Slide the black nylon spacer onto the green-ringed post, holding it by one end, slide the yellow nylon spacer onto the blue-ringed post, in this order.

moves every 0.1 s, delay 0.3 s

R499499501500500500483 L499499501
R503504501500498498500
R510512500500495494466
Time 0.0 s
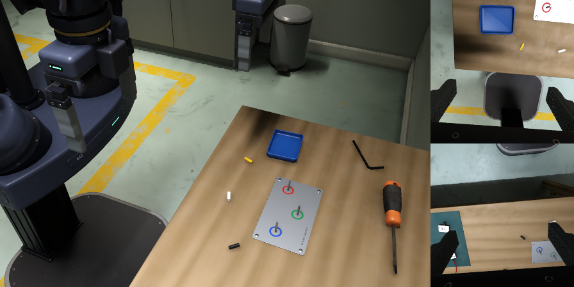C542 R460586357500600500540500592110e382521363 L518599424500600500460500408110e465526481

R518523499500491490500
R526532499499489487460
R530537499499488486465 L499500500
R532540498499488485463
R531540498500488485500
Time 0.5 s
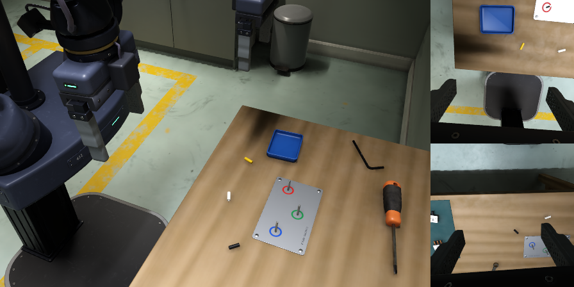C542 R466593357509600500531497595086e383521363 L518599424500600500460500408110e465526481

R531540498500488485474
R530539498499488485500
R531541498499487485500
R530541499499487485500
R529541499500488485500
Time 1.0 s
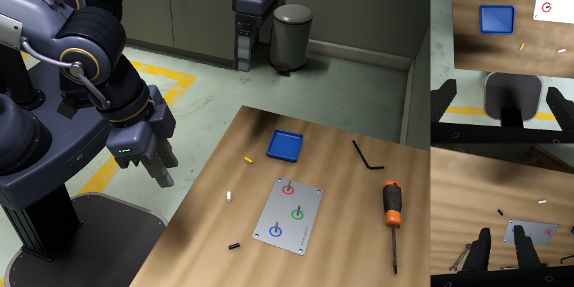C542 R482613356533594504509492599024e391523359 L518599424500600500460500408110e465526481

R528541499500488485500
R527542498499488485500
R525541498499488485500
R521538499500489486500
R515531499500491488500
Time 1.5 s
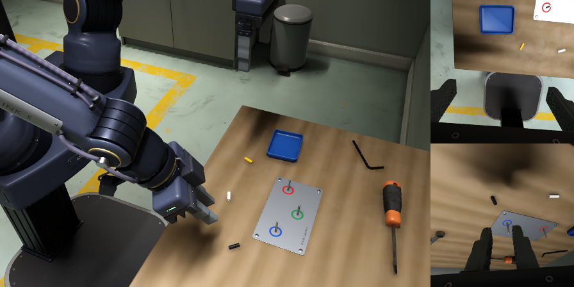C542 R498635355554583513485494599024e406532347 L518599424500600500460500408110e465526481

R510523500500493491500 L499499501
R505514500500496494500
R502507500500498497500
hold
R499500501
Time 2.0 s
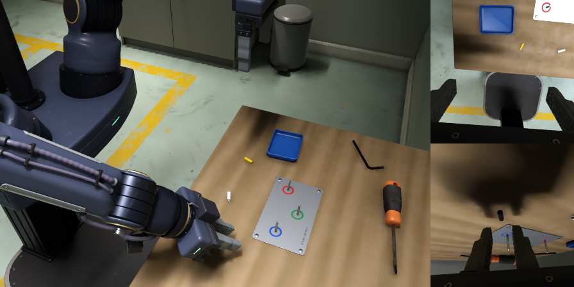C542 R506651354566571522469499595024e412554327 L517599424500600500460500408110e465526481

hold
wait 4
R499498502
hold
hold
hold
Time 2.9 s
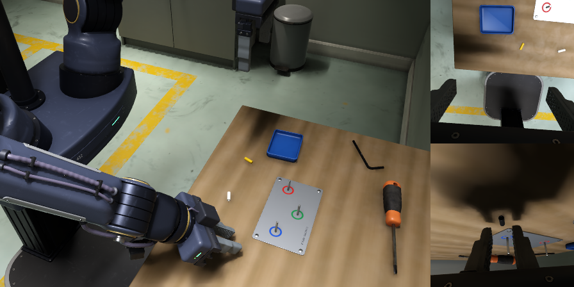C542 R506653354567570523468500595024e412558324 L518599424500600500460500408110e465526481

R500501500
R500503500
R500505500
R500505500
R499505500
R499505501
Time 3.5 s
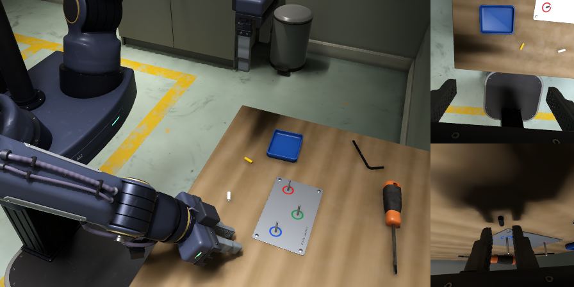C542 R506653354567570523468500595024e412558324 L518599424500600500460500408110e465526481

R499505501
R500505501499500500500
R499499501500500500500
hold
hold
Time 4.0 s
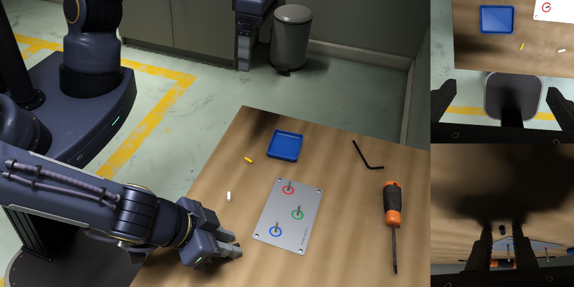C542 R506656354567570523468500595024e413560324 L517599424500600500460500408110e465526481

hold
hold
hold
R500499500499500500476
hold
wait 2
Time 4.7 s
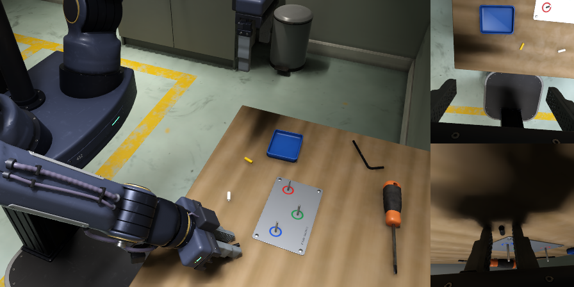C542 R506656354567570523468500595024e413560324 L518599424500600500460500408110e465526481

R499500501
hold
hold
hold
hold
hold
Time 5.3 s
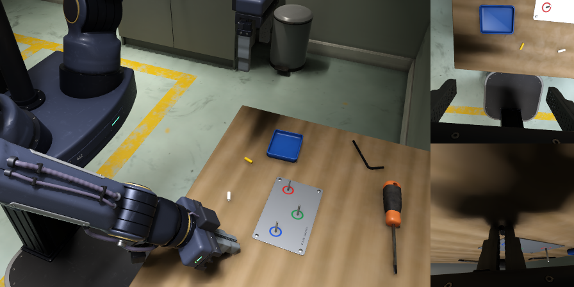C542 R506656354567571522468501595006e413560324 L518599424500600500460500408110e465526481

R500495502492493501500
R501489503484485501500
R504481506476477501500
R507479508472474501500
R511479511470472501500
R513481512470472501500
R516484512469472501500
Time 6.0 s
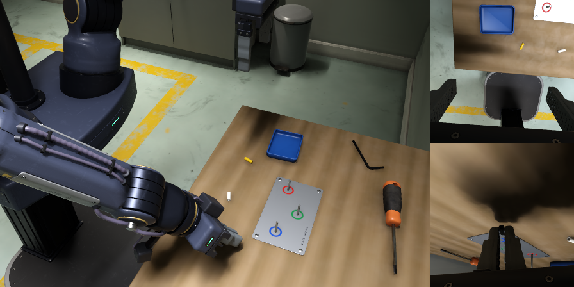C542 R507651356561577520446522582006e416553330 L518599424500600500460500408110e465526481

R518487513469472501500
R519490513469472501500
R519492513470472501500
R519494513471473501500
R520496512470473500500
